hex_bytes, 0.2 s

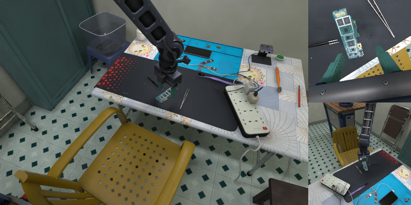R 46 604 564, 0 100 0, 66 1 -75, 65. Camera 666, -1 77 64, 100 1 0

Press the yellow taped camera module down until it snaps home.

7F57FD6E38008008000C2
